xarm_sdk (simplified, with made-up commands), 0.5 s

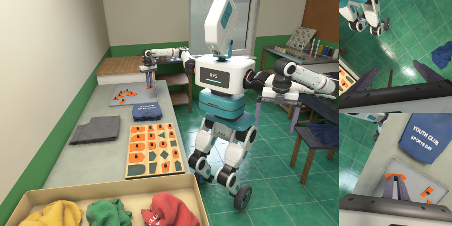R 133 -603 908, 0 0 -100, 95 -31 0, 12. L 320 430 1015, 0 0 -100, -35 94 0, 128. Base. Camera 1216 702 1529, -62 -63 -46, -70 72 -4
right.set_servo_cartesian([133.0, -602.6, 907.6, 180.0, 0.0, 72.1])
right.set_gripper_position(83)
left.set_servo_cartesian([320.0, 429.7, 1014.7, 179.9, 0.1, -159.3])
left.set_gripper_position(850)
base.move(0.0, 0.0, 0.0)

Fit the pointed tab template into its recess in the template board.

right.set_servo_cartesian([133.6, -602.9, 919.0, 180.0, -0.1, 72.0])
right.set_gripper_position(44)
left.set_servo_cartesian([320.1, 429.7, 1014.8, 179.9, 0.0, -159.3])
